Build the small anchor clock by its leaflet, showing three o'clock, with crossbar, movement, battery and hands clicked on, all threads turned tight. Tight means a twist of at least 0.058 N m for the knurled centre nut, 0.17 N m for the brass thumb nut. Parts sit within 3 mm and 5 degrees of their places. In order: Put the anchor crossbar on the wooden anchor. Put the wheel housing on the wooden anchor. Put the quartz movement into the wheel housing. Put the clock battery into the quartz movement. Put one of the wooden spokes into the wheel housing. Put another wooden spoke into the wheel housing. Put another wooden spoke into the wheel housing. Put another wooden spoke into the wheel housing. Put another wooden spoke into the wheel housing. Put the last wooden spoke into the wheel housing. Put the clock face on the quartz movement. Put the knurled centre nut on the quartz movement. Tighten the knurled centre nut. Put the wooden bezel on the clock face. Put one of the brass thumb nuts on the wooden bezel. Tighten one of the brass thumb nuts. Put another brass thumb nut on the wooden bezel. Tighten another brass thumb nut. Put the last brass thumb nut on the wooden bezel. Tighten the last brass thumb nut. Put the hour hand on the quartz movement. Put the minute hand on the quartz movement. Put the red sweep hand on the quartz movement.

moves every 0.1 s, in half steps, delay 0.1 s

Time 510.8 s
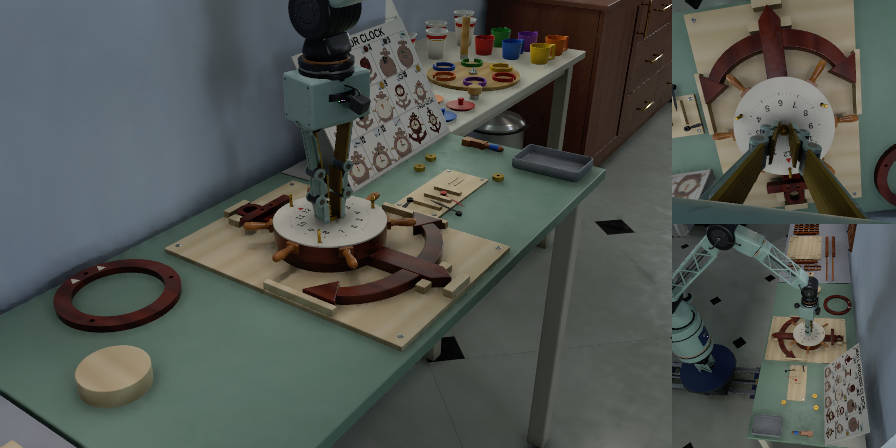C528 R497645542500600501416500446020e570488483

R500500500499580502500
R500500500497580501500
R500500500498580499500
R500500500500580500500
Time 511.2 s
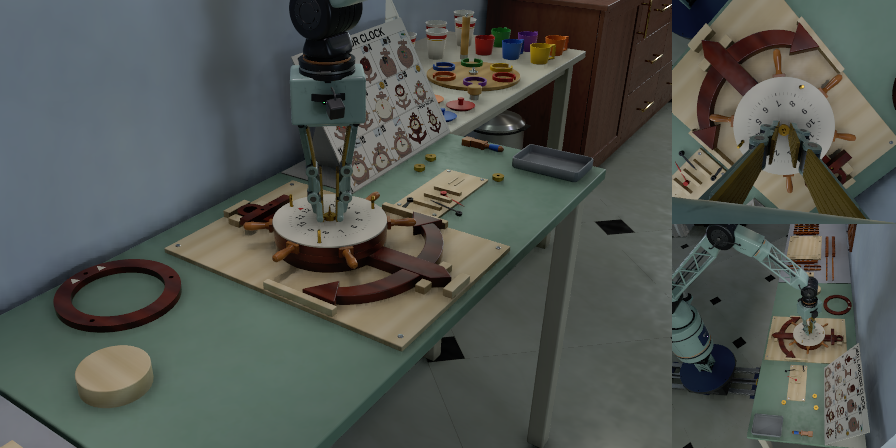C528 R497645542500600500400500504020e570488483

R500500500500580500500
R500500500500582500500
R500500500500580500500
R500500500500580500500
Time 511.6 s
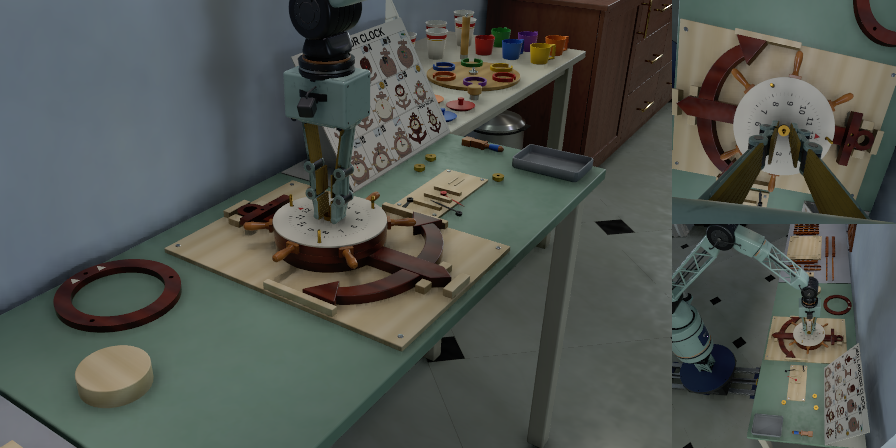C528 R497645542500600500421500561021e570488483

R500500500500580500500
R500500500500580500500
R501500498500580500500
R501500498500560500500
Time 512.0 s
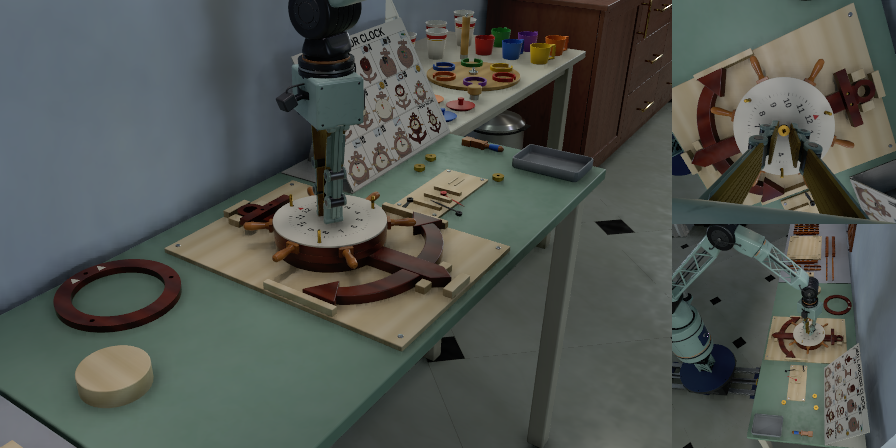C528 R497645542500600500470500595021e570488483

R500500500500528500500
R500500500500506500504
hold
hold
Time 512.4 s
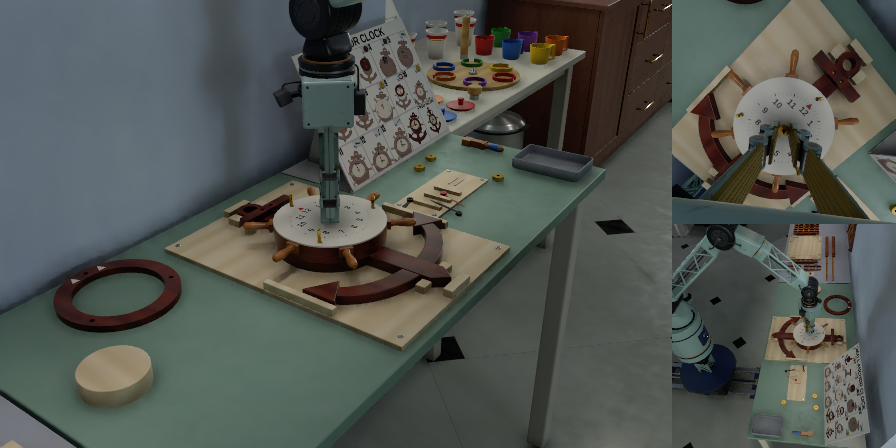C528 R497645542500600500497500600020e570488483

hold
R500500500500500500510
R500500500500500500509
hold
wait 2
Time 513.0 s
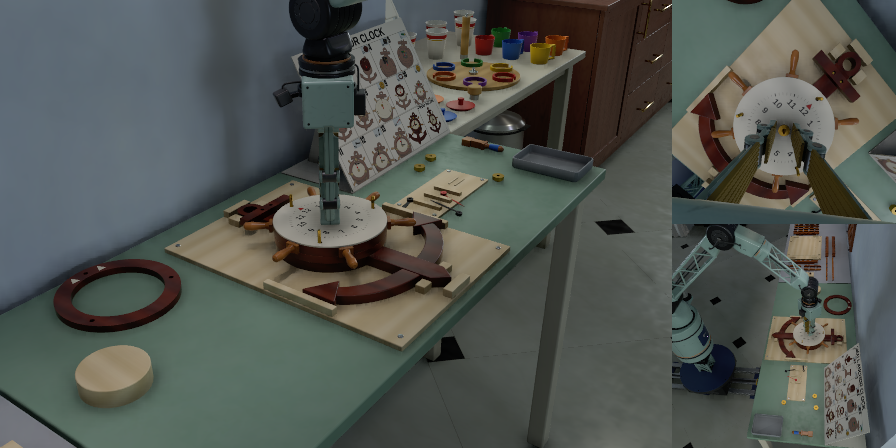C528 R497645542500600500497500600030e570488483

hold
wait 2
R500488500
R498472499
R492450493500496500500
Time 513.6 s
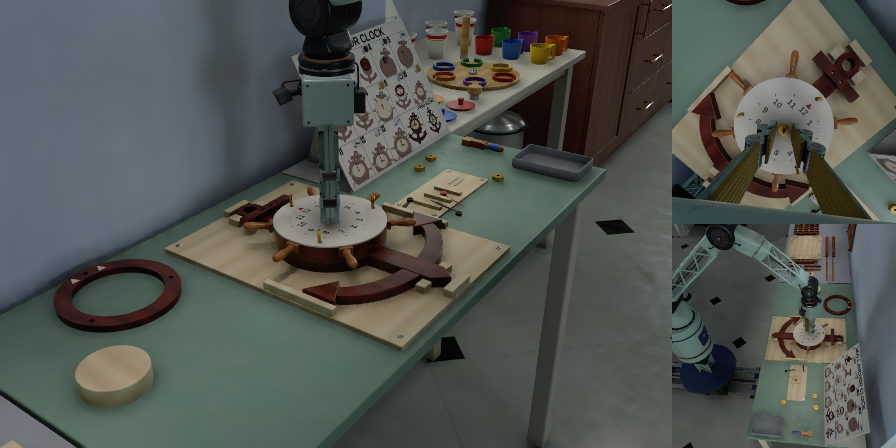C528 R497643542500600500497500600030e570488483

R478440483500492500512
R451450465501486498500
R425470448501476498500
R407500435501466498500
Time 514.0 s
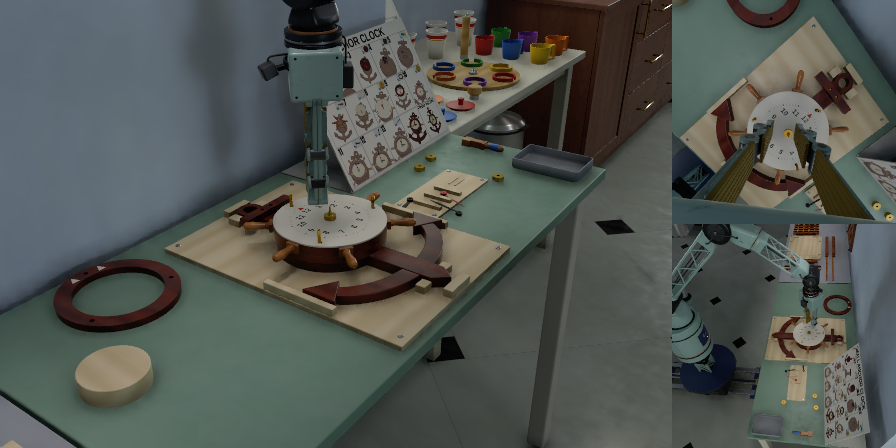C528 R490632537500600501489499599042e571483478

R403518429500460500500
R398530425497458501500
R397532427497456501500
R395530426499456502500
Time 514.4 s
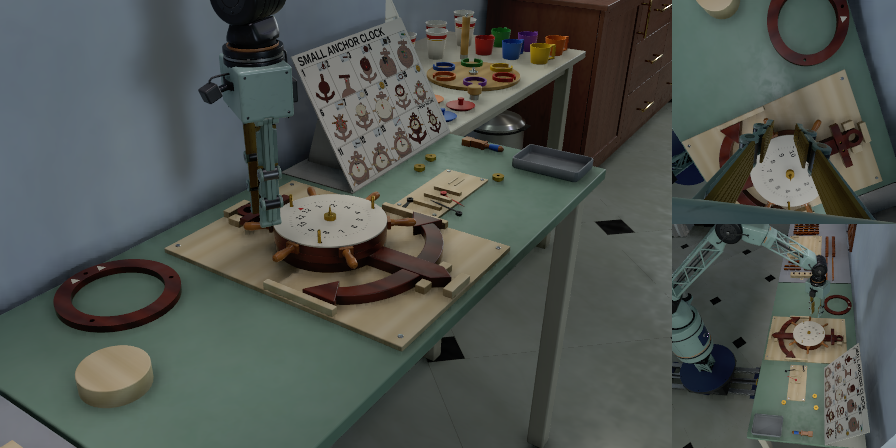C528 R469635521501600500460500591042e558491470

R398532425499458502500
R397532427500458504500
R400534430500458504500
R408532433499466504500
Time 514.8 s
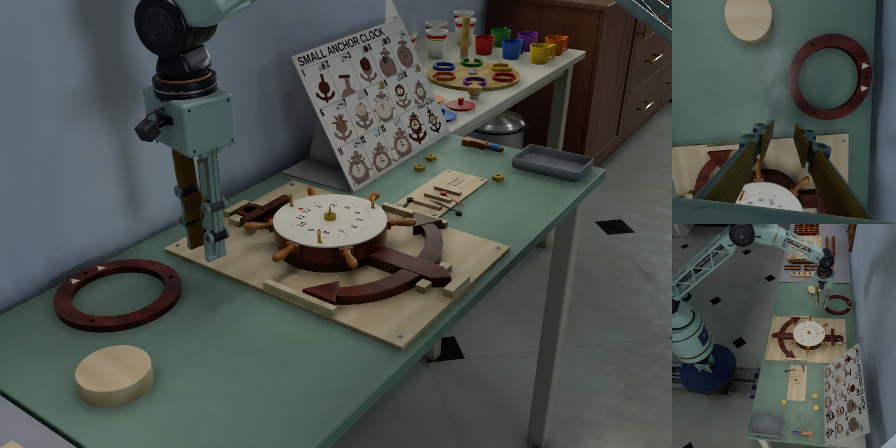C528 R446642506502600501432501574042e543503463

R417532441499476504500
R439536458499486504500
R459538472
R481534489
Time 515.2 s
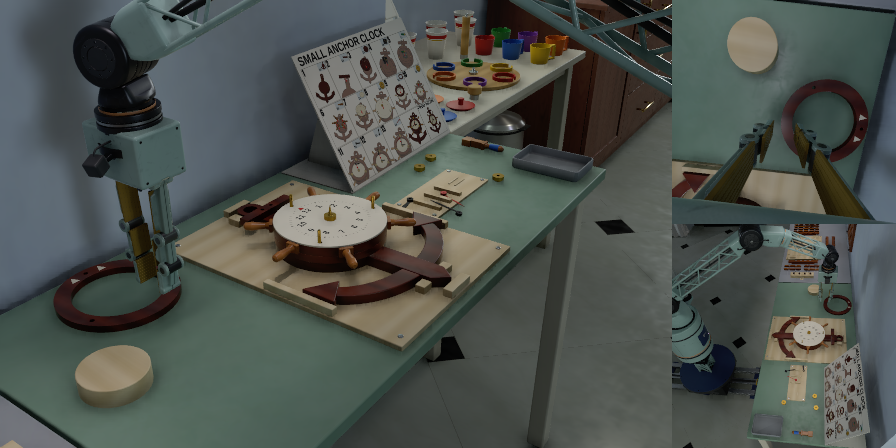C528 R431649494502600500422502562042e531517456

R493522497
R501512503500500504500
hold
hold
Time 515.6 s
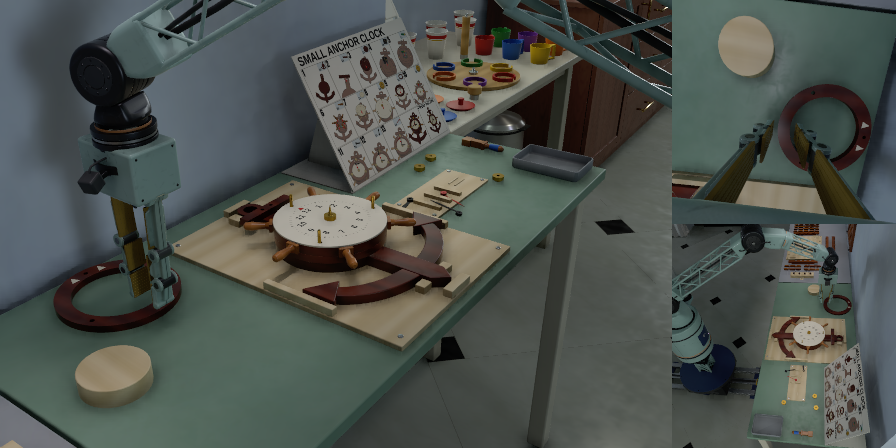C528 R429653493501600501421500562042e529520456

hold
R500512500
R497524501
R497530501
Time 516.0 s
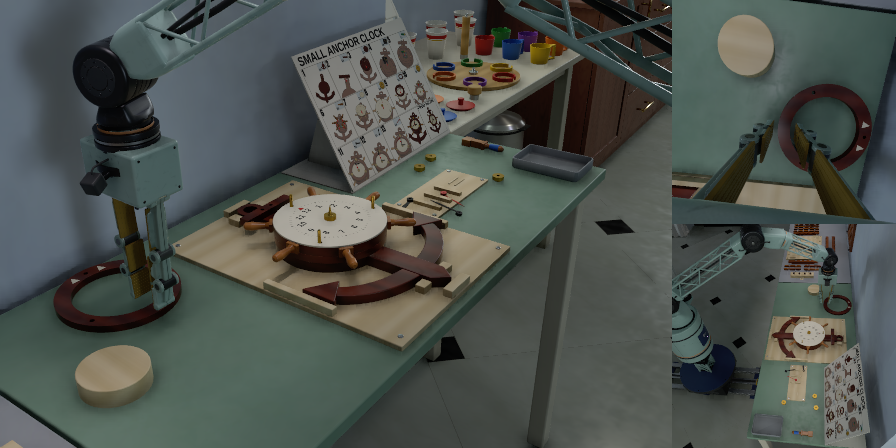C528 R429654493500600501421500562042e530520456

R500526500
R500518500
R500516500
hold
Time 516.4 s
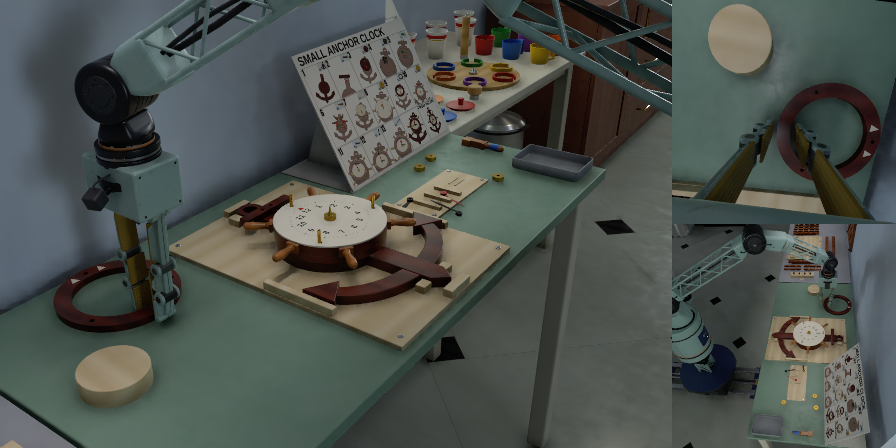C528 R429660493500600500422500562042e528523456

hold
hold
R500502500500500500460
R500500500500500500460
R500500500500500500460
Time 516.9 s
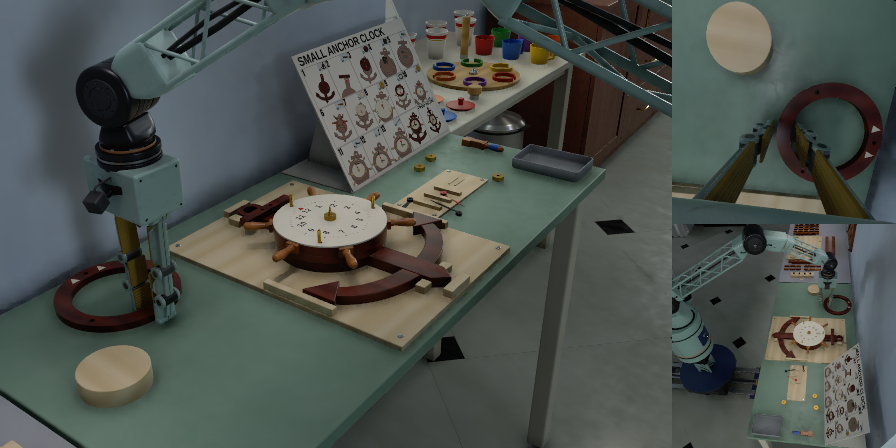C528 R429661493500600500421500562042e528523456

R500500500500500500466
hold
hold
hold
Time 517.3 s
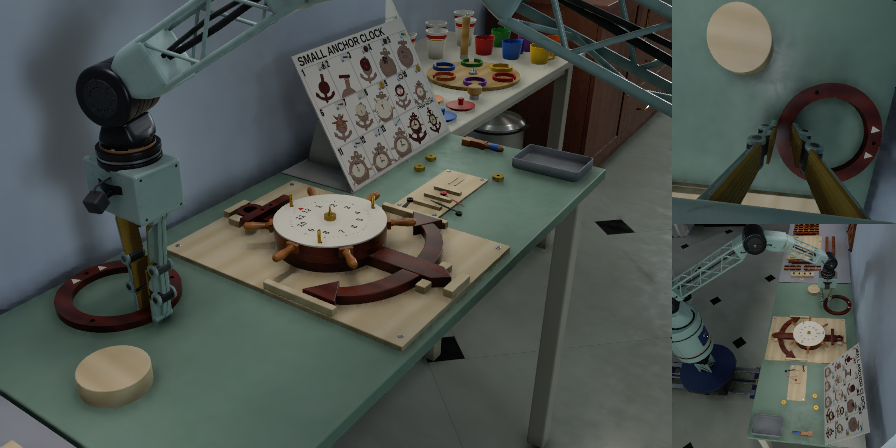C528 R429660493500600500421500562025e528523456

hold
R499488502
R501474503
R515452506
R534436513
R565432527
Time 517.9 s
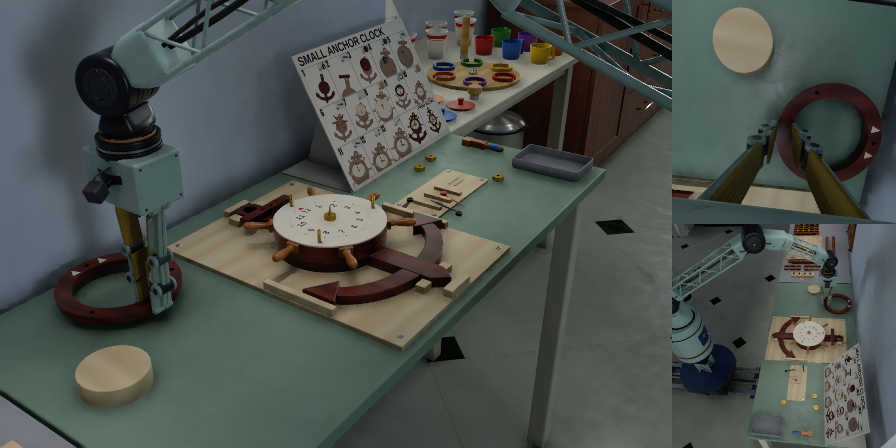C528 R430655494500600500421500562025e530520456

R590444538
R605456546
R610462548
R613468547500498496500
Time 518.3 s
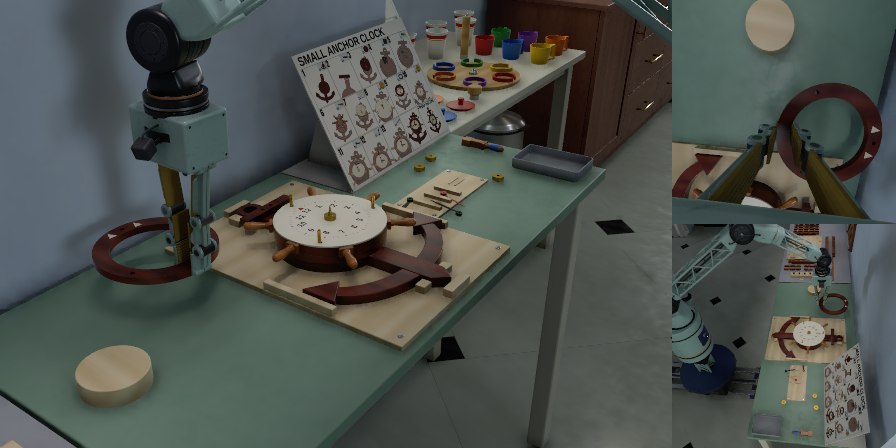C528 R448643501498600501421498562025e544501459

R613468547
R615468547
R612468549
R612470549500498496500
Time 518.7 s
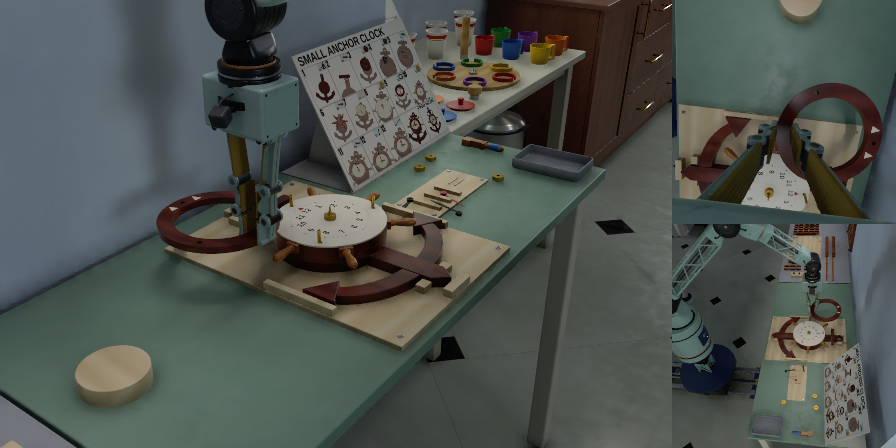C528 R472636512498600501421498561025e560485464

R613470547
R613472547
R606476546
R595492542
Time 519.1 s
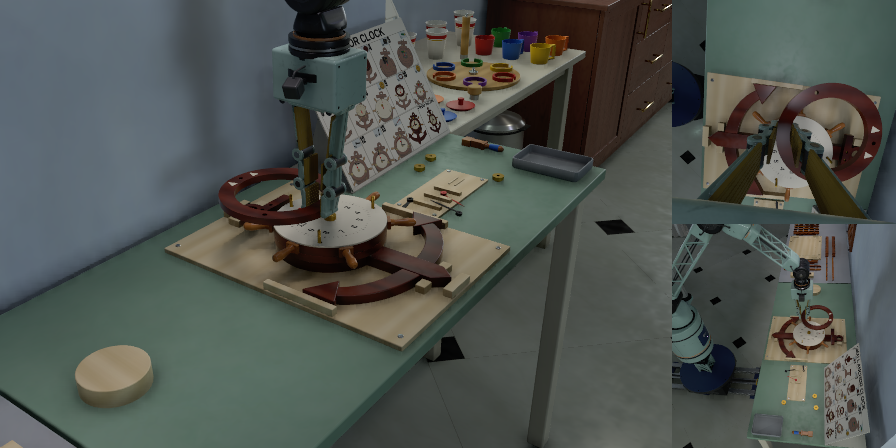C528 R497630522498600500420498560025e576474468

R579508534
R551530523
R527540512
R509538505
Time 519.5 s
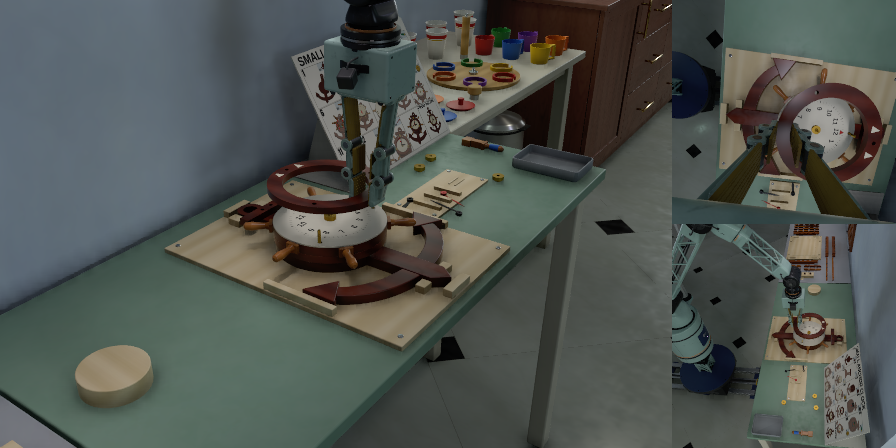C528 R514631529498600500420499560025e585470472

R502524501
R500512500
hold
R500498500
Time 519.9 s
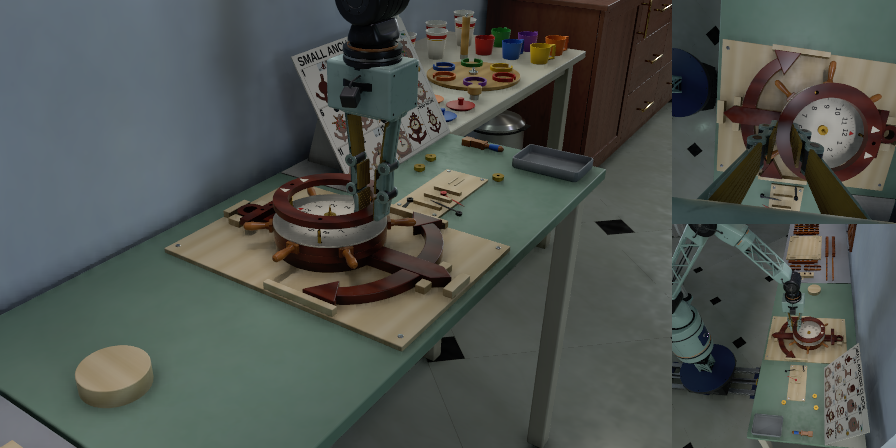C528 R515637529500600500420500560025e582473474

hold
hold
R498502499500498500500
R496504499500496500500
R496510500
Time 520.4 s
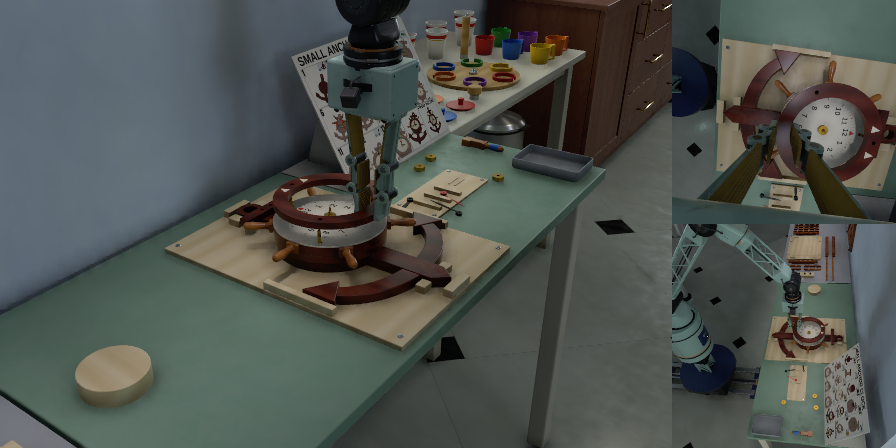C528 R515637529500600500420500560025e582473474

R497516501
R500518500
R503518499
R500518500
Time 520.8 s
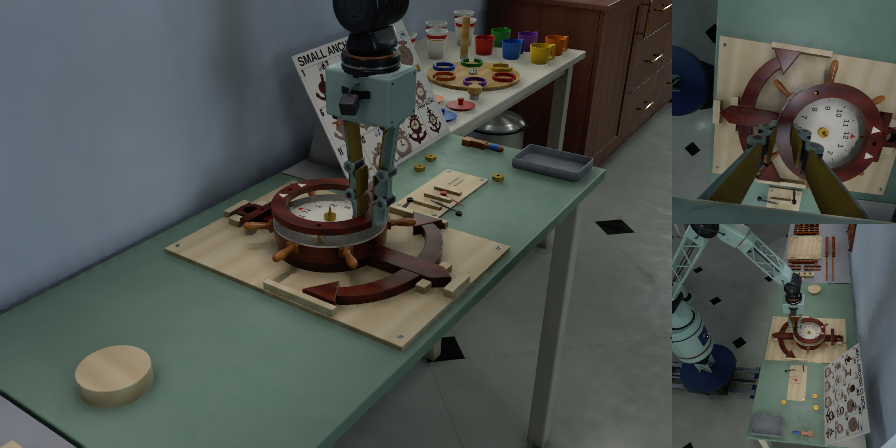C528 R515640530500600500419500559025e581474475

R500516500
R500514500
R501512498
hold
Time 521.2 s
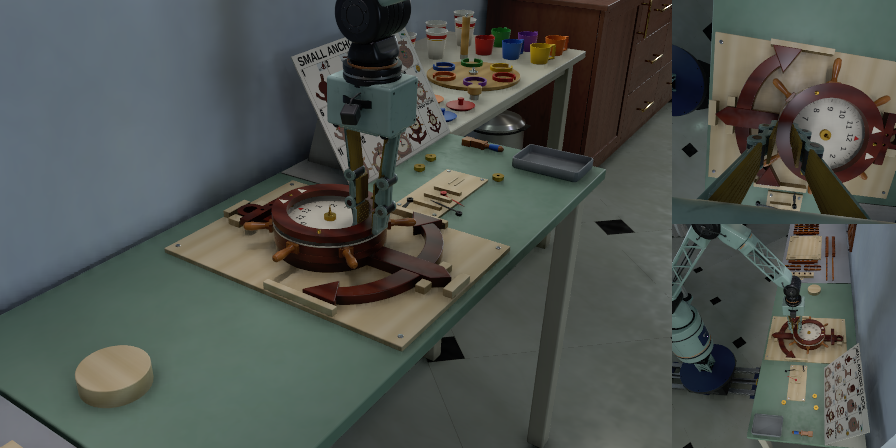C528 R515644530499600501419498559025e580475476

hold
hold
R500502500
R500502500500500500512
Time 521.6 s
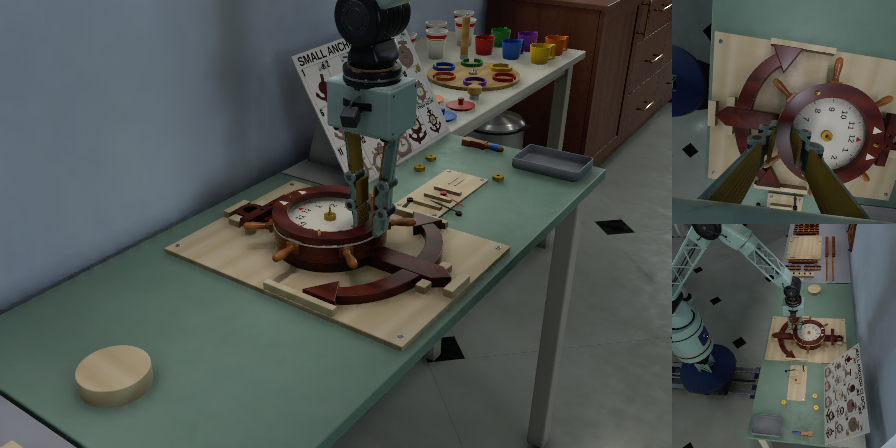C528 R515645529500600500419500559025e579476476

hold
hold
hold
hold
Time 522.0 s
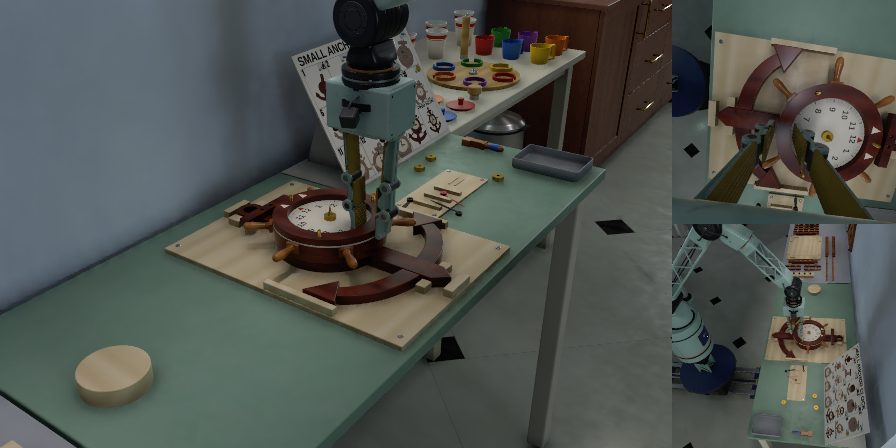C528 R515645529500600500419500559037e579477477

hold
hold
R500486500
R501470503500498500500
R506454519500494500500
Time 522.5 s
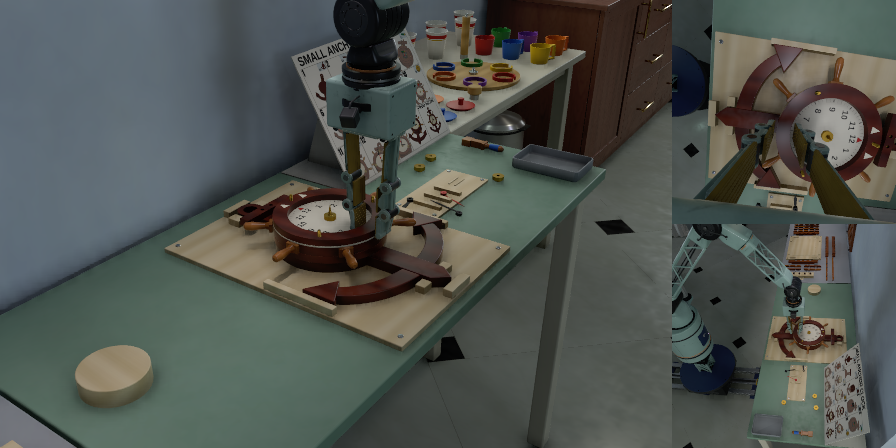C528 R515644529500600500419500559037e579476476

R512452543500488500500
R524464578498470499500
R533482604498452499500
R535500611500440500500
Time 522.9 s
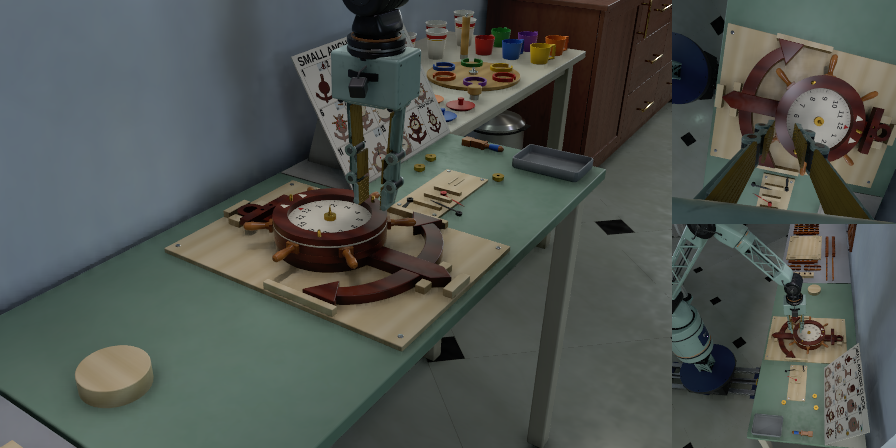C528 R517634538500600500413500549037e585473478

R531504604502434501500
R529508599503432499500
R529510599503432499500
R530510597502434501500
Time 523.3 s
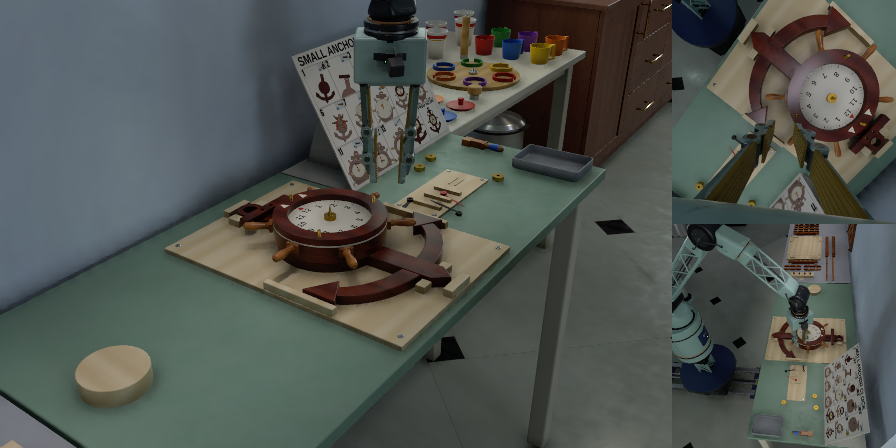C528 R524634561500600499400500503037e588480491

R531510599504434501500
R533510600504432500500
R531510599504430500500
R530510601504430501500
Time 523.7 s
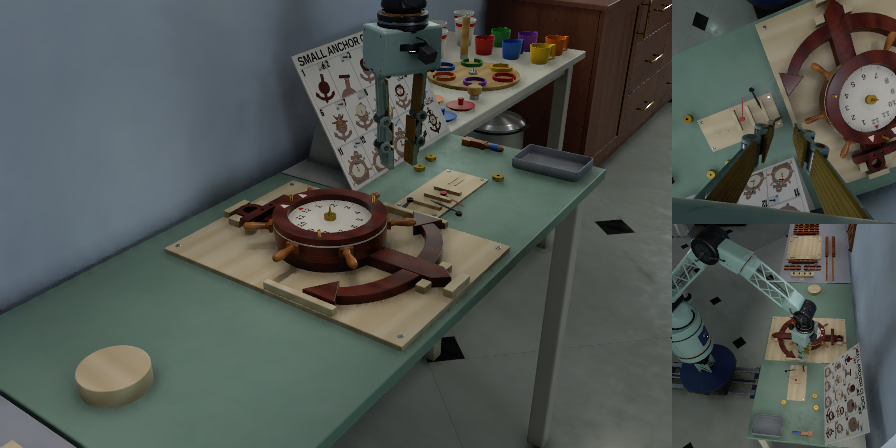C528 R531636583500600498412499453037e591488504

R532510602504432501500
R532512602504432501500
R531514604504430500500
R531520604504436500500
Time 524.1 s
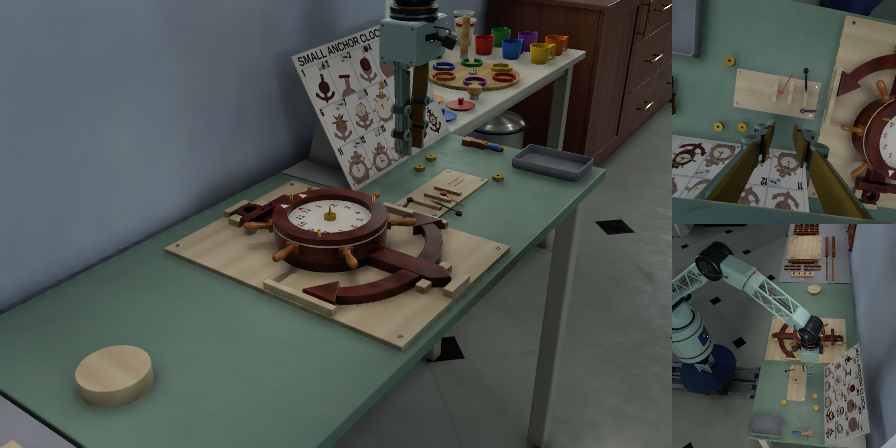C528 R538638605500600498448498415037e595500517

R531530599504450501500
R526544585504466501500
R516554555504482500500
R505552526506494500500
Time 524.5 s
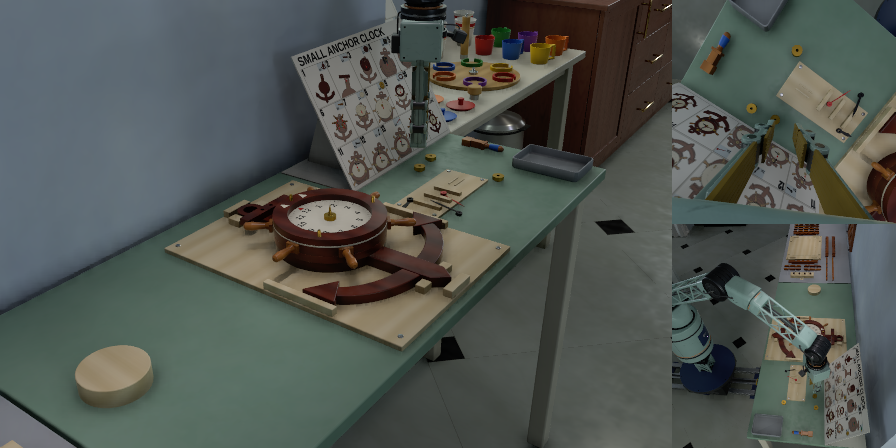C528 R545644625500600498485498401037e597516531

R501538509
R499522502
hold
R499502497
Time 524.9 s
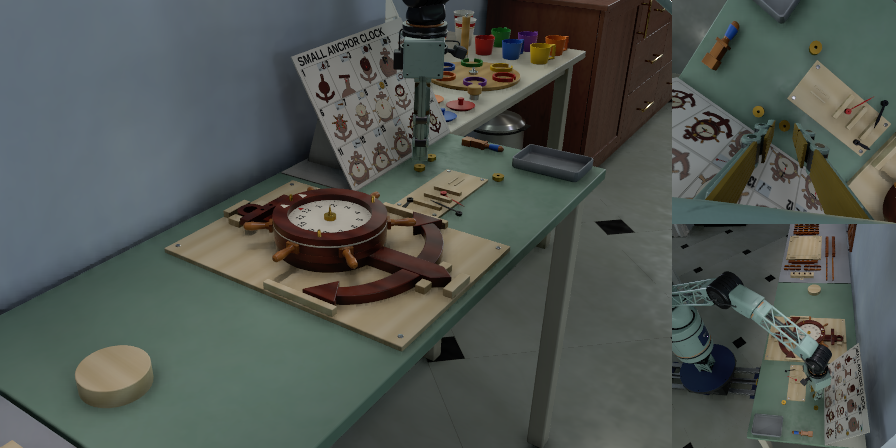C528 R546652629500600499488499401037e597521534

hold
hold
R500512500
R500524500
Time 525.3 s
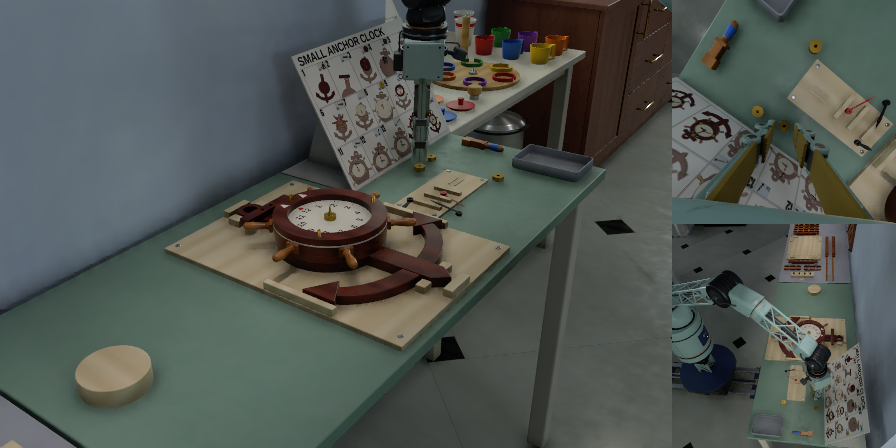C528 R546653629500600500488500401037e597520533

R500530500
R500524500
R500518500
R500516500
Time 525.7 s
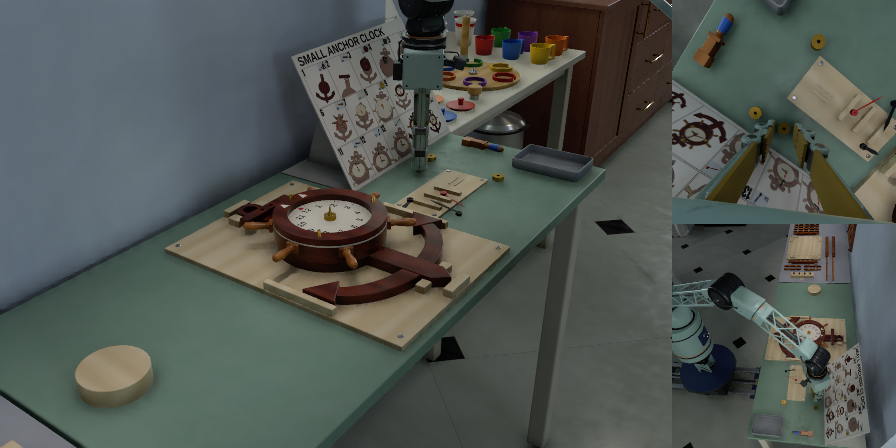C528 R546658629500600500488500401037e596523534

R500510500
hold
hold
R500500500500500500463
hold
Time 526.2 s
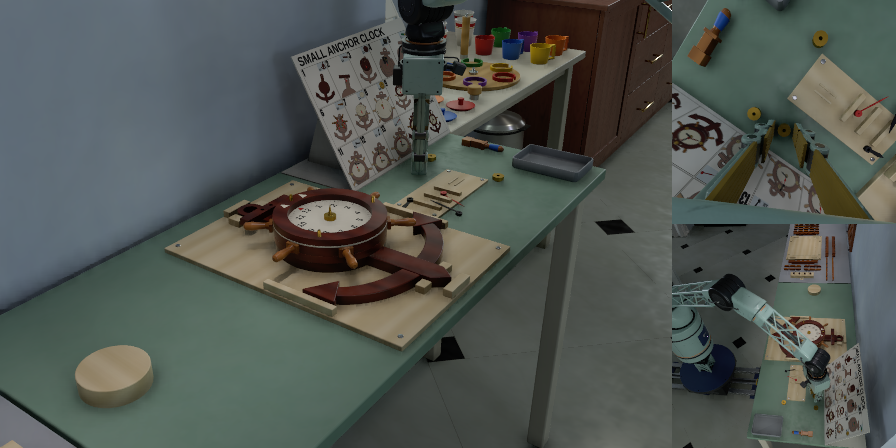C528 R546660629500600500488500401037e596524535

hold
hold
hold
hold
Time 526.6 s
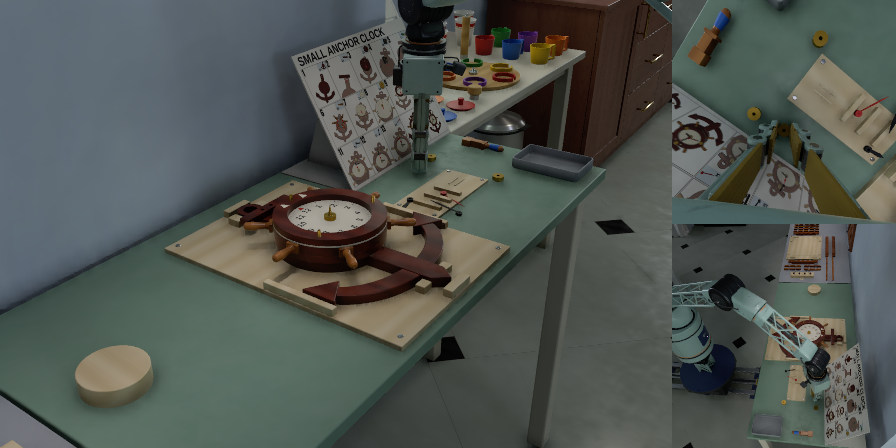C528 R546660629500600500488500401024e596524535

hold
hold
R500486500
R498472495500498500500
R490458475500492500500
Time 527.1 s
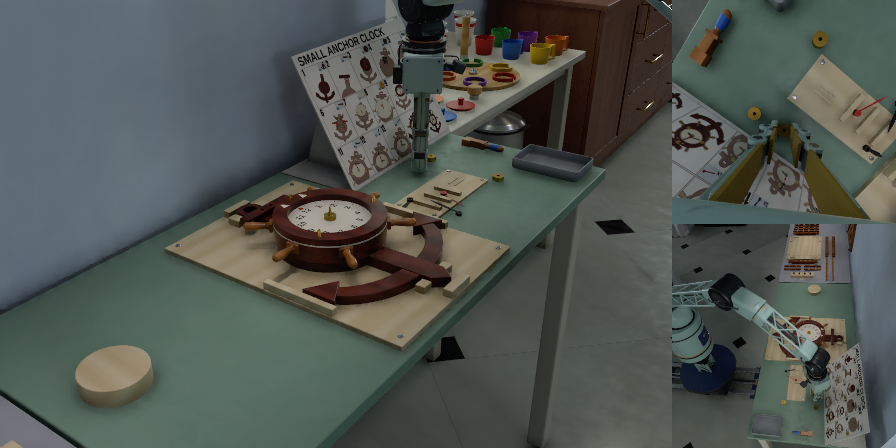C528 R546658629500600500488500401023e596523535

R482456451500482500500
R474458428501456498500
R468464415499432497500
R465470410497420497500
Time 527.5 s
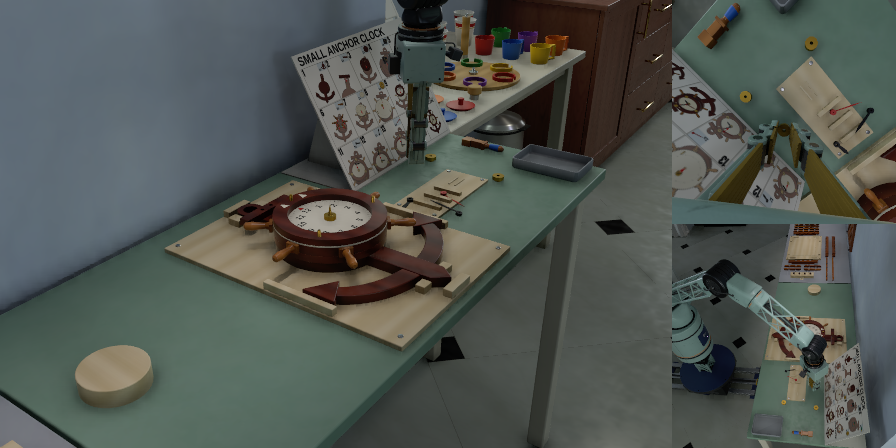C528 R541650617499600502513502401023e595512527

R468472415496416499500
R468474415494412498500
R468476415496412499500
R467476417496412499500
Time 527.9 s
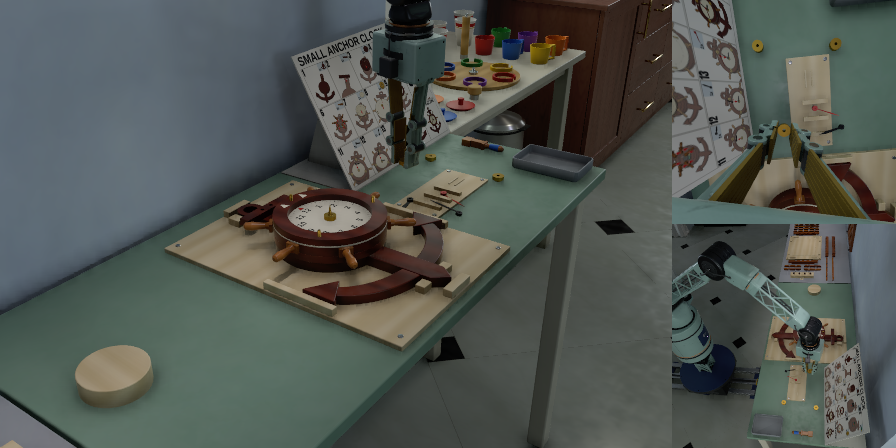C528 R534644598500600502570501429023e592499515

R469476418496414499500
R469476418496414499500
R468474415496414499500
R468476415496414499500
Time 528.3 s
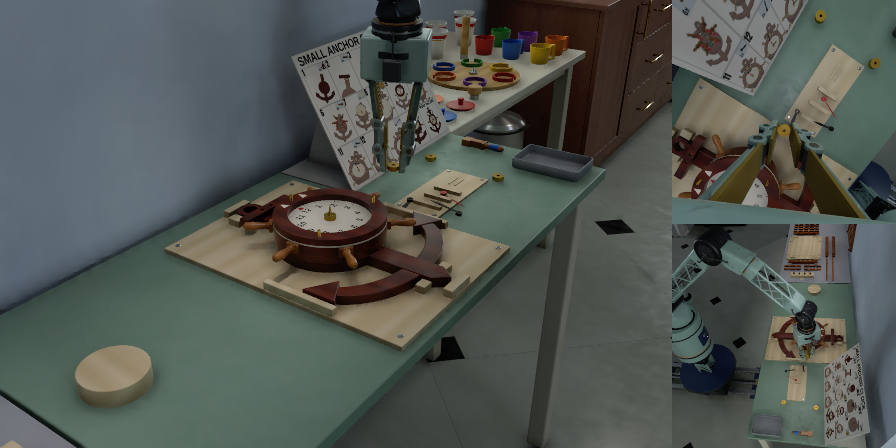C528 R527639579500600502599500487023e589489503

R468476415496416499500
R468478415496426499500
R467482417496442499500
R474496433496466500500
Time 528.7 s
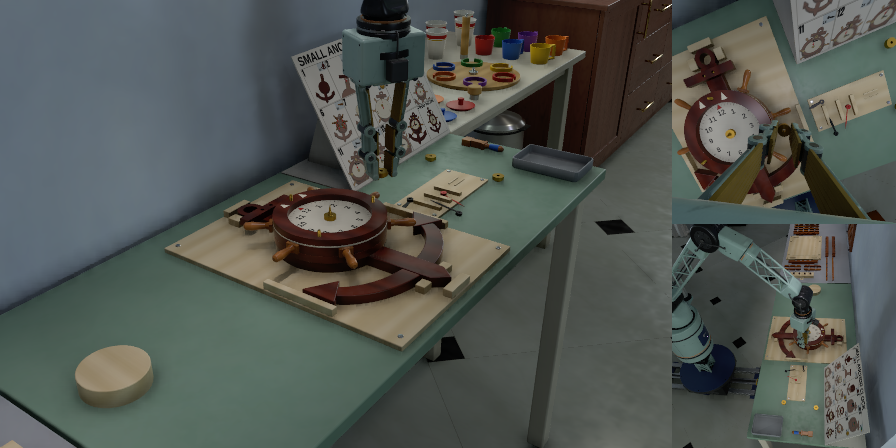C528 R520634561500600502589499545023e586481491

R482510452496484500500
R491518478
R496522494
R499514502
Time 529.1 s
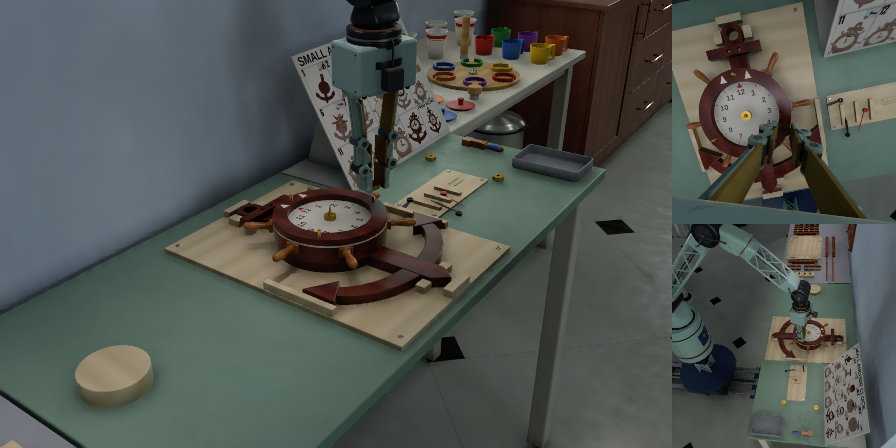C528 R517636552500600501583499555023e584479486

hold
hold
hold
R501502498
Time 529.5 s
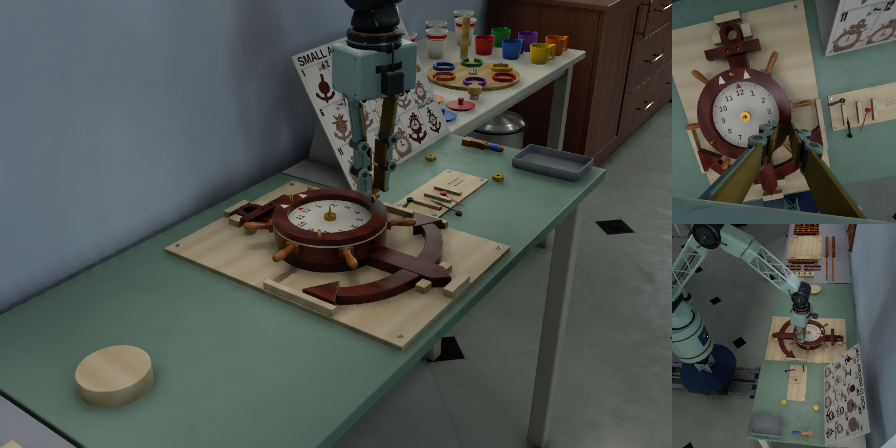C528 R517637552500600500583500555023e583480487

R501504498
R500508500
R500514500
R500516500
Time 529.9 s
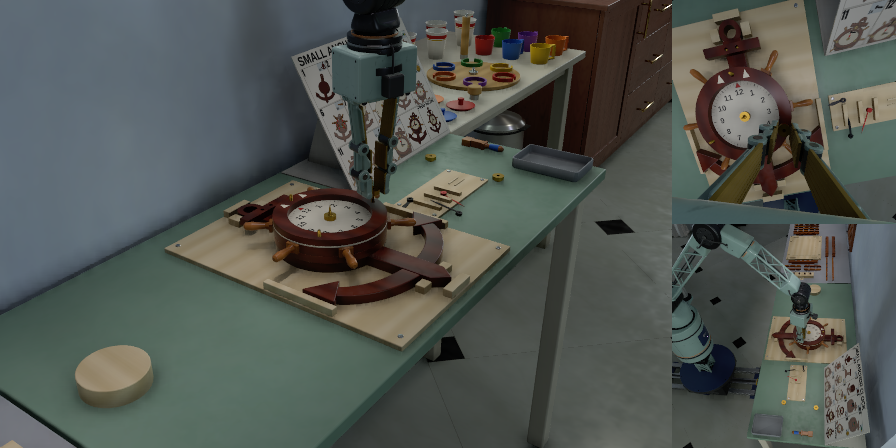C528 R517638552500600500584500555023e583480487

R500514500
R500508500
hold
hold
